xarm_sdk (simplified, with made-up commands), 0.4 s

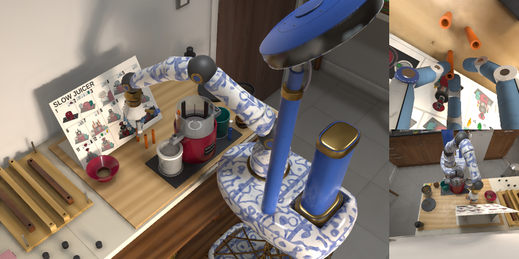R 571 210 90, 0 0 -100, -10 100 0, 17, tips 0 -14 146, 19 11 147, -11 7 147. Base. Camera -516 971 1433, 49 -50 -72, -71 -71 0
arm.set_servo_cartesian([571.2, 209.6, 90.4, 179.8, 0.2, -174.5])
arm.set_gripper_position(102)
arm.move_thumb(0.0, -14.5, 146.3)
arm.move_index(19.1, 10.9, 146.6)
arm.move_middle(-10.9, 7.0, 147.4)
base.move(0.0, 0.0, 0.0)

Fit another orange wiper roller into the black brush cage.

arm.set_servo_cartesian([570.6, 209.1, 110.9, 179.8, 0.2, -175.0])
arm.set_gripper_position(14)
arm.move_thumb(0.0, -10.4, 144.4)
arm.move_index(18.9, 11.4, 146.5)
arm.move_middle(-9.1, 3.1, 144.4)
